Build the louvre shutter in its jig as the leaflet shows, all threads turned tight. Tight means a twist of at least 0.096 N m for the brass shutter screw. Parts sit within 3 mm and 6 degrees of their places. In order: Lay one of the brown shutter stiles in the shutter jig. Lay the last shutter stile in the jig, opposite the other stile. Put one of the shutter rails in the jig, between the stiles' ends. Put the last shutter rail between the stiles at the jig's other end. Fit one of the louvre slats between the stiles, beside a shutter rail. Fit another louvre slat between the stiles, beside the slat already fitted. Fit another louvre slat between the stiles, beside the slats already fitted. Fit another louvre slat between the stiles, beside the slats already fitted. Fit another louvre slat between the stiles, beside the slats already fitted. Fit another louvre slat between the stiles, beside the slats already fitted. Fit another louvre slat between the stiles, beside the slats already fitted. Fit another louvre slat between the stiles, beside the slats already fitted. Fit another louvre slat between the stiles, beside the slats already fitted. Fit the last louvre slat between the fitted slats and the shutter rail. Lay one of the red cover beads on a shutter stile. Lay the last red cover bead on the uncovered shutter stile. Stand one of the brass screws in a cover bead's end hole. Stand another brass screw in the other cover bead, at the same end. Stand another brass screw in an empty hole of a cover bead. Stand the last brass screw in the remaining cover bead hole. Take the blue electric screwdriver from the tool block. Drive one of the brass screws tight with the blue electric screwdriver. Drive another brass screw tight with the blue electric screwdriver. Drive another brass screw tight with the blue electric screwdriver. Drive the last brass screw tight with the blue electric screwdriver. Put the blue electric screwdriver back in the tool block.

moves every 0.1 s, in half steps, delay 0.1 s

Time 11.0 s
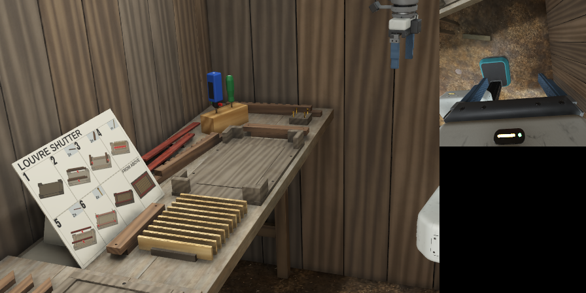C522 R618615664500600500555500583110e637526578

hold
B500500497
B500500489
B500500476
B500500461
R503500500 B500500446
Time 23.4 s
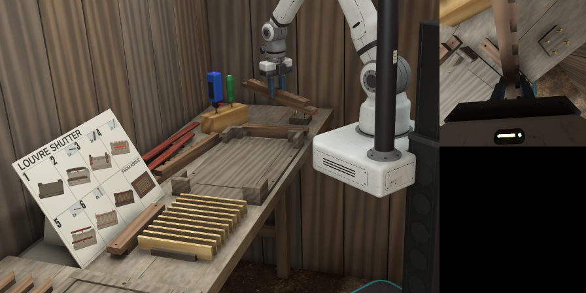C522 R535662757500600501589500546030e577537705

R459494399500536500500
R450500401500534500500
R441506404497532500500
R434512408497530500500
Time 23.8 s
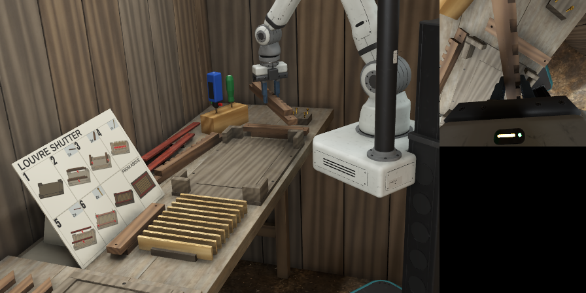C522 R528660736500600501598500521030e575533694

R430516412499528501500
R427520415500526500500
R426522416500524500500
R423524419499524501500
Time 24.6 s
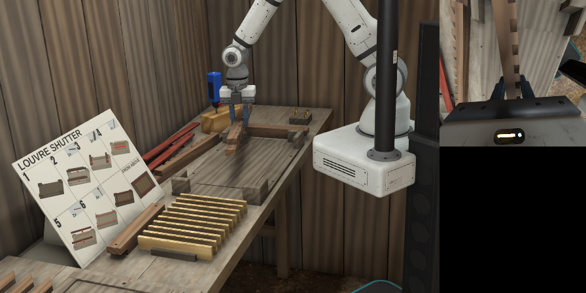C522 R499669701500600500598500483030e557539682

R415530426499520501500
R421530429499518501500
R432524440500516500500
R447518456501512501500
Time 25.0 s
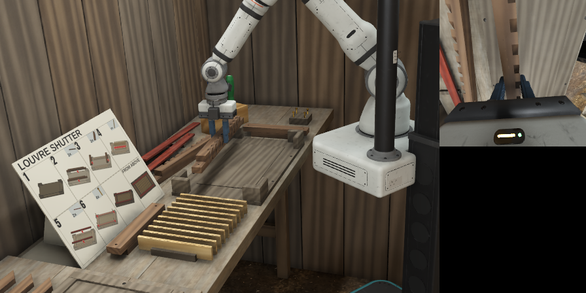C522 R483675686501600500595499469030e544547676

R469510477
R489504491
hold
hold
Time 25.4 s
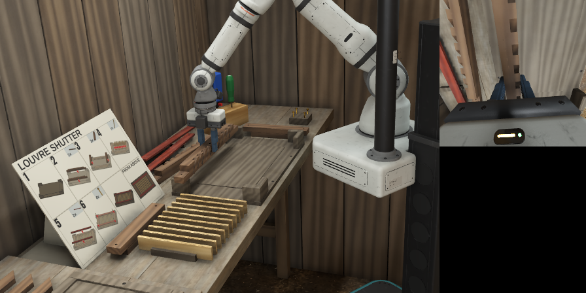C522 R476678680500600500593500463030e539551673

R501500521497500500500
R502504542494500503500
R504510560491500503500
R506514561493502504500
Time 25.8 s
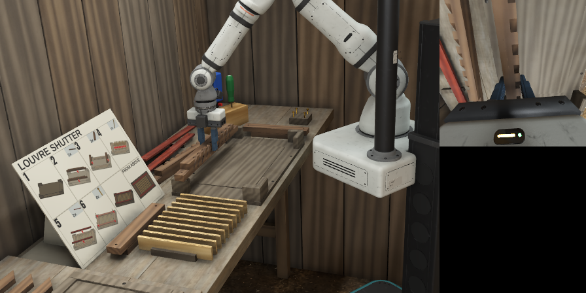C522 R476679684499600498593500464030e539552676

R506516555493502504500
R507516548493500504500
R509516536494500503500
R508518526496500501500
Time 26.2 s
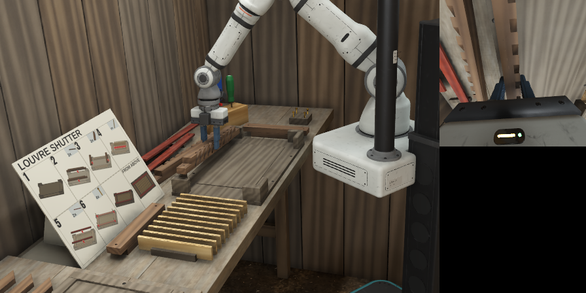C522 R477682694497600493593500463030e538554684

R505514514
R503508509
R501510504504500499500
R500518506509500497500
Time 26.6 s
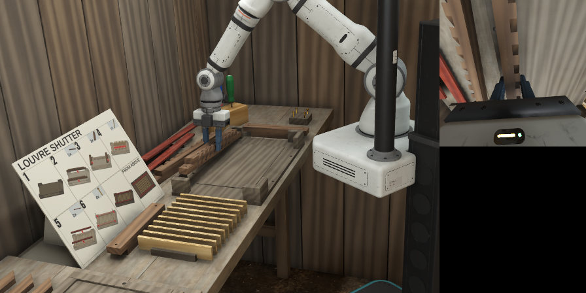C522 R478685698496599491593500463030e538556687

R497522506510500496500
R494520506509500497500
R494516503507500499500
R496518501506500497500
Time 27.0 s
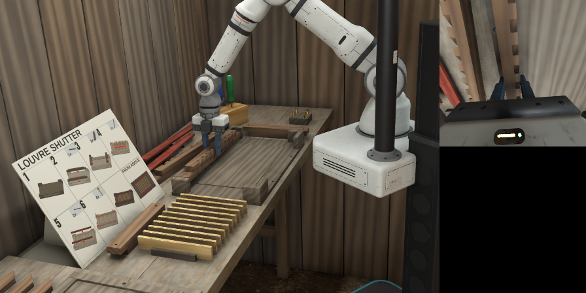C522 R478689698499600496593500463030e535558685

R497518500506500497500
R497514500
R497508500
hold
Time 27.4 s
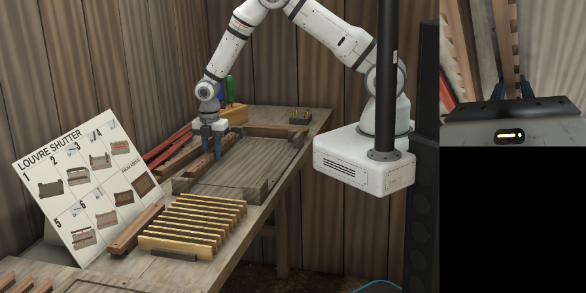C522 R478693699500600501593500463030e533560685

hold
hold
R497502500499500501517
hold
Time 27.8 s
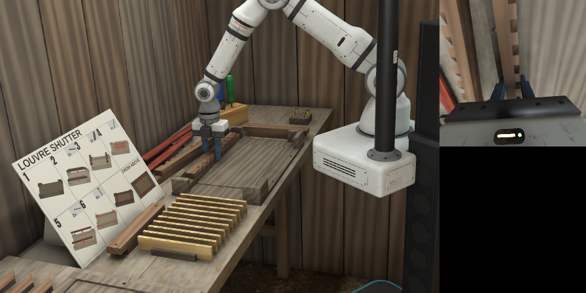C522 R478693699500600501593500464030e532561685

hold
hold
hold
hold
